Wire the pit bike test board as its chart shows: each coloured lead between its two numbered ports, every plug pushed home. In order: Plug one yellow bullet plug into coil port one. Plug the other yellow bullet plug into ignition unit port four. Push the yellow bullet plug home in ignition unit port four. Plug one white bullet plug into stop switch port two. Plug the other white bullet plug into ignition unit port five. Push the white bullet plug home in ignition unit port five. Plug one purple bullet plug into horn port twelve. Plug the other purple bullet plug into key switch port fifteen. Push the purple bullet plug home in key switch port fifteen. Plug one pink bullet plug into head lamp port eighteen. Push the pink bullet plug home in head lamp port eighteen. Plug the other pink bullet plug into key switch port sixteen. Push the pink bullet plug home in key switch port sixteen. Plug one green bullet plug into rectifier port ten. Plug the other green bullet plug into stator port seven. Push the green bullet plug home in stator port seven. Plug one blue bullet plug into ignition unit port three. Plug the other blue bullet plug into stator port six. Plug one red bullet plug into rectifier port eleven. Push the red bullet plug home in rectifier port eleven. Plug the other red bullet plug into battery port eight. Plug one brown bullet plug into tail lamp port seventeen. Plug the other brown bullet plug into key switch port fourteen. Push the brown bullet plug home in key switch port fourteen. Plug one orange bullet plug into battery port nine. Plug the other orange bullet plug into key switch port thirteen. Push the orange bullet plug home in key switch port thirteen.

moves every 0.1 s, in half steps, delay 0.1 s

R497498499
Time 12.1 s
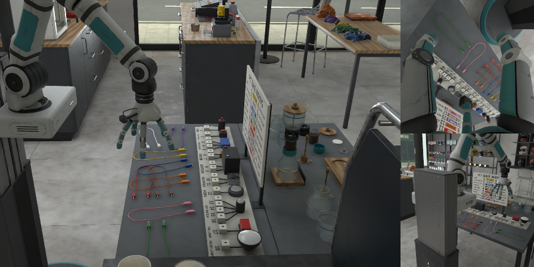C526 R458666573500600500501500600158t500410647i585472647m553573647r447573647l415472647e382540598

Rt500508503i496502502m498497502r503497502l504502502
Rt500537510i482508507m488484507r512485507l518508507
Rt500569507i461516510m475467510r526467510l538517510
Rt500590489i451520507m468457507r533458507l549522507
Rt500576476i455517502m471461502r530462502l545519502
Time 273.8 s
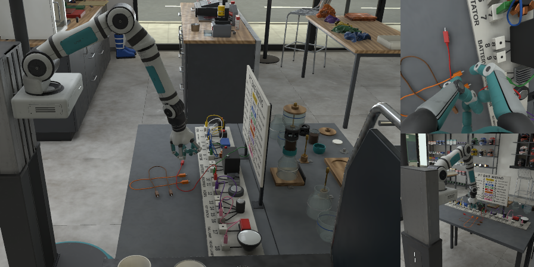C526 R489731670518596520536513408039t500528599i520494647m516521608r484521608l481494646e430581654

R477522523537542526500
R478526522535540525500
R482526517532534522500
R487522513523524516500
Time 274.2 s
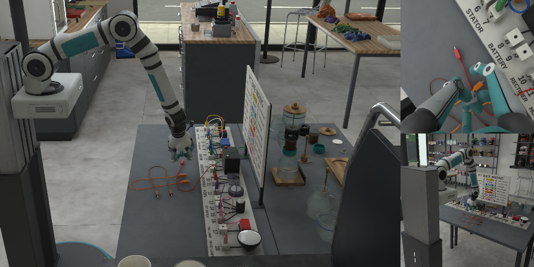C526 R484735676509592539505538408039t500528600i520494647m516521608r484521608l481494646e432587650

R490516507516516509500
R492510506509508506500
hold
hold
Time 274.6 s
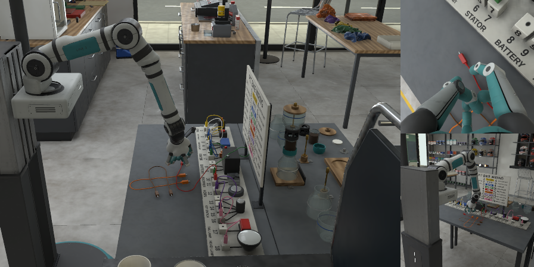C526 R482739679507587549489549414039t500528599i520494647m516521608r484521608l481494646e434592648

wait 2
R498498497
hold
R498498497
hold
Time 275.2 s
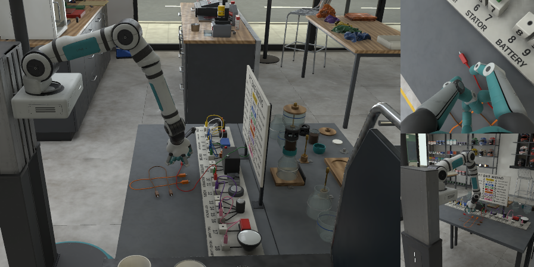C526 R482739678507587549489550414038t500528600i520494647m516521608r484521608l481494646e435593648

hold
R499506510
R501516523502500499500
R504526536
R505532540500502500500
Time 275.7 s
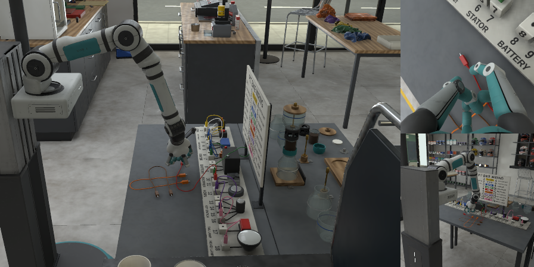C526 R483741681507587550489550414039t500528599i520494647m516521608r484521608l481494646e435594649

R504534531
R500532519
R500522507502500499500
R499512503
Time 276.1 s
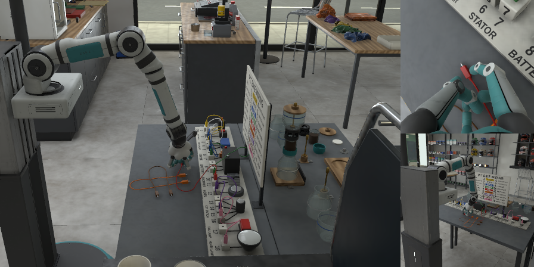C526 R484750688507587549488550414038t500528600i520494647m516521608r484521608l481494646e437603654

R499506498
hold
hold
hold
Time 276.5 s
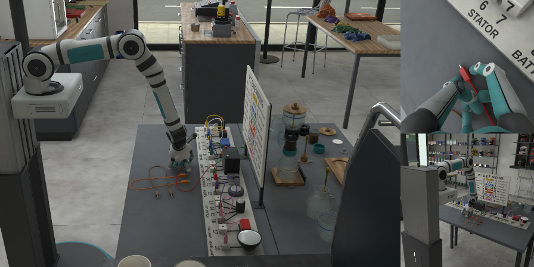C526 R484751688507586550488550414039t500528599i520494647m516521608r484521608l481494646e438604654

Ri493502499l507502499
Ri488504493l512504493
Ri488504493l512504493
Ri488504493l512504493
Ri488502492l512502492
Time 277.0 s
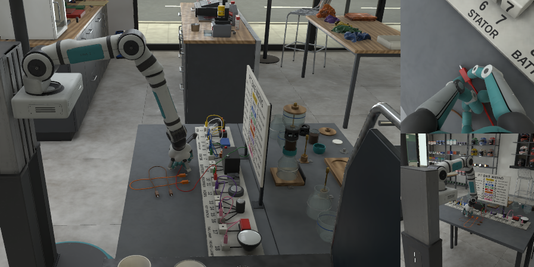C526 R484751688507586550488550414038t500528600i513497644m516521608r484521608l488497643e437604654

Ri488501492
hold
Ri488500493
Rl511500493
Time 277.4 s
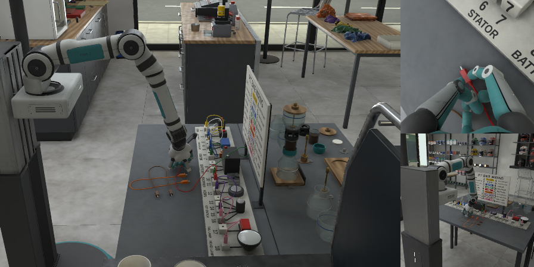C526 R484751688507586550488550414039t500528599i512498643m516521608r484521608l488498642e437604654

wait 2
R497480499499498498500
R497462499495496496500
R499446498484484487500
R500436500472472475500
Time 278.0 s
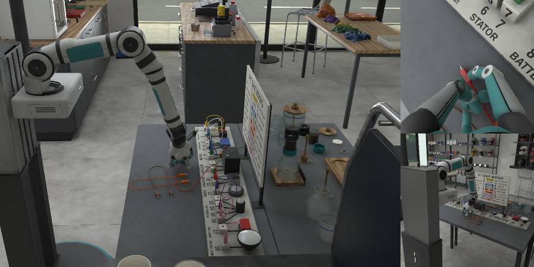C526 R484747688508587548490549413038t500528600i512498643m516521608r484521608l488498642e436600655

R503432501466464470500
R503436498463462469500
R507442496463462469500
R507446493463462469500
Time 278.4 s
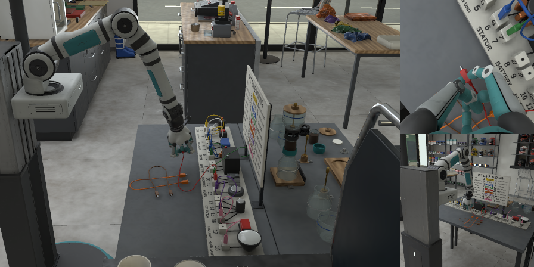C526 R485734688517594530521526406039t500528599i512498643m516521608r484521608l488498642e430583662

R509448492462462468500
R509452489460464469500
R512456485460464469500
R516462480460464472500
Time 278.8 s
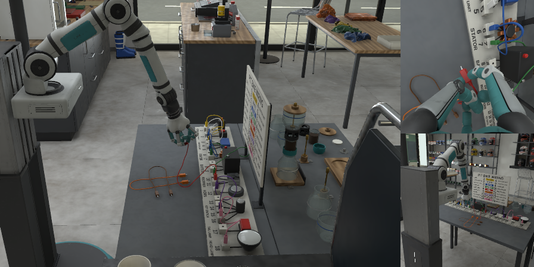C526 R488722686534593510549491414038t500528600i512498643m516521608r484521608l488498642e422573668

R525482476460466472500
R534502475457468471500
R541516482455468472500
R548520492455466472500
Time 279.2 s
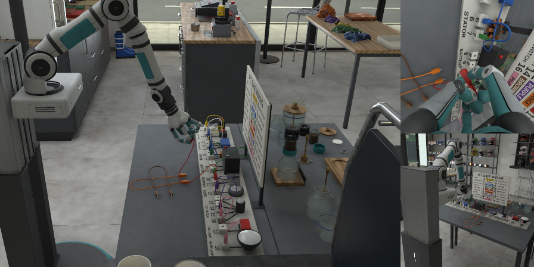C526 R495718681554584494564455438039t500528599i512498643m516521608r484521608l488498642e421572672

R551524497457468471500
R553526501461470470500
R552524502467476472500
R548522500475484476500
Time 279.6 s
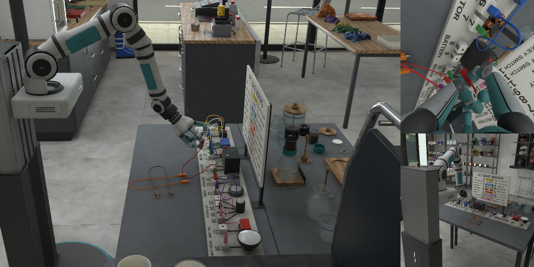C526 R507722681573567485562426473039t500528600i512498643m516521608r484521608l488498642e427585677

R536516500486492486500
R523510499494496492500
hold
R501500497
